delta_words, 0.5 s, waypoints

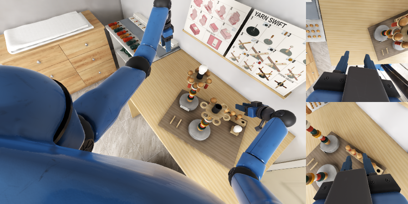R 519 667 390, -15 71 69, 98 0 21, 36. L 77 483 689, 16 98 7, 39 0 -92, 48. Base. Camera 874, 0 85 53, 100 0 0

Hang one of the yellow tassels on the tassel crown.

R right 64 down 71 near 2 ccw 5 L right 0 B500500500
